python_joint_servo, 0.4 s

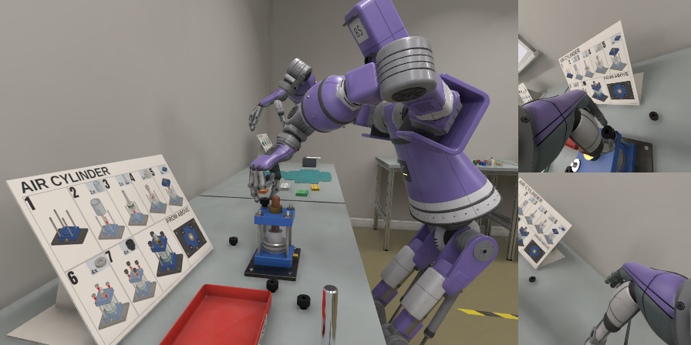R joints 124 37 -70 114 -110 101 -108, 496 -81 338, 0 0 -100, 100 0 0, 96, tips 15 -12 123, 21 106 124, 4 106 125, -13 107 122. L joints 139 55 -123 121 57 -76 100, 508 245 165, -1 0 -100, -88 -48 1, 16, tips 15 -25 124, 16 -68 126, 6 -43 69, -10 -40 61. Torso joints 436. Base. Camera 505 1025 350, 2 -99 -16, -100 -2 0
right.servo_j([2.159, 0.642, -1.222, 1.995, -1.921, 1.756, -1.892])
right.gripper.move(0.096)
right.move_thumb(0.015, -0.012, 0.123)
right.move_index(0.021, 0.106, 0.124)
right.move_middle(0.004, 0.106, 0.125)
right.move_ring(-0.013, 0.107, 0.122)
left.servo_j([2.433, 0.959, -2.149, 2.106, 1.001, -1.322, 1.754])
left.gripper.move(0.016)
left.move_thumb(0.015, -0.025, 0.124)
left.move_index(0.016, -0.068, 0.126)
left.move_middle(0.006, -0.043, 0.069)
left.move_ring(-0.010, -0.040, 0.061)
torso.move(0.436)
base.move(0.000, 0.000, 0.000)

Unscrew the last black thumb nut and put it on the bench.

right.servo_j([2.174, 0.639, -1.215, 1.991, -1.914, 1.765, -1.895])
left.servo_j([2.523, 1.168, -2.226, 2.046, 1.229, -0.792, 0.740])
left.move_index(0.015, -0.069, 0.126)
left.move_middle(0.006, -0.043, 0.073)
left.move_ring(-0.010, -0.040, 0.065)
torso.move(0.432)
